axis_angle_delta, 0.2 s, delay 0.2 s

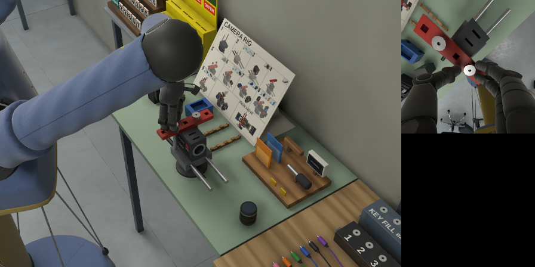R 556 7 206, 0 0 -100, -49 -87 0, 29, tips 0 -26 176, 15 25 178, -15 25 178. Base. Camera 406 -1204 1342, 14 70 -70, 98 -20 -1

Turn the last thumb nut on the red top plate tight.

position: 0.1 0.0 -0.4; rotation: 0.01 -0.08 -1.00 3.0; gripper: 1.6; thumb: 0.0 0.6 0.0; index: 0.0 -0.7 0.0; middle: 0.0 -0.5 0.0
base: 0.0 0.0 0.0
